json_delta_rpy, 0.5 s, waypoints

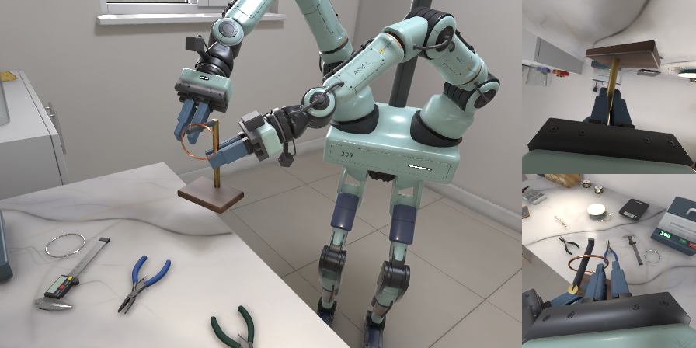R 524 -374 211, 78 0 -63, 10 -99 12, 14. L 498 -332 159, 54 -74 -40, 81 59 0, 11. Camera 1069 -53 468, -84 -27 -47, -33 94 4

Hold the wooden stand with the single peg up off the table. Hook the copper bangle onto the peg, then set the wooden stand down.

{"right": {"position": {"x": -63.2, "y": -0.8, "z": 35.0}}, "left": {"position": {"x": 17.5, "y": -4.5, "z": -15.0}, "rotation": {"roll": -0.4, "pitch": 0.2, "yaw": -0.5}, "grip": 0.00}}
